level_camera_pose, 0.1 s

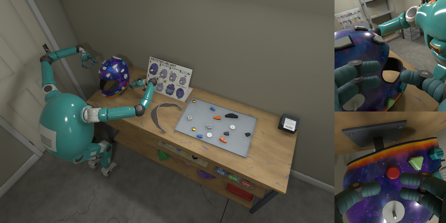R -388 1281 1338, -90 31 31, -37 -15 -92, 24, tips 0 -21 129, 12 20 130, -12 20 131. L -729 1141 1433, 56 21 -80, -82 30 -50, 26, tips 0 22 129, 12 -21 131, -12 -21 131. Base. Camera 2211, -4 79 62, 100 5 0
R403820584410531531463485408024t500500500i500500500m500500500 L318785608556521420418530450026t500500500i500500500m500500500 B500500500

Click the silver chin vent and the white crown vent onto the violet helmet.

R403820584410531531463485408025m500501500 L318785608556521420419530450026
